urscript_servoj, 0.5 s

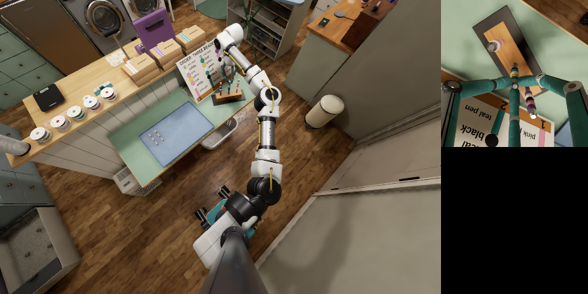R joints 110 52 -93 50 92 -100 -93, 666 -598 166, 0 1 -100, -3 100 1, 8, tips 0 -10 199, 10 6 199, -9 5 199. Torso joints 254. Base. Camera 130 -47 951, 27 -23 -93, -66 -75 0
servoj([1.9198, 0.9031, -1.6234, 0.8715, 1.5996, -1.7492, -1.6298])
rq_move(243)
set_thumb([0.000, -0.010, 0.199])
set_index([0.010, 0.006, 0.199])
set_middle([-0.009, 0.005, 0.199])
set_torso([0.254])
set_base([0.000, 0.000, 0.0000])

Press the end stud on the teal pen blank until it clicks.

servoj([1.9200, 0.9036, -1.6237, 0.8724, 1.5990, -1.7490, -1.6293])
rq_move(238)
set_thumb([0.000, -0.013, 0.199])
set_index([0.011, 0.007, 0.199])
set_middle([-0.010, 0.006, 0.199])
set_base([0.000, 0.000, 0.0001])
